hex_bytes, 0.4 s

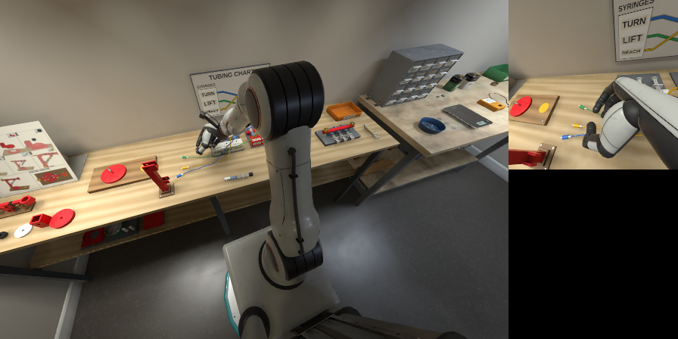R -280 614 573, -64 69 -34, -23 25 94, 13, tips 24 42 155, 24 91 157, 8 62 105, -14 57 94, -31 56 85. Base. Camera 1589, 0 81 59, 100 0 0

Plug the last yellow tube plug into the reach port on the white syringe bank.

8BE80199479F591556E7C800800800800800800800800800800800800800800800800800800
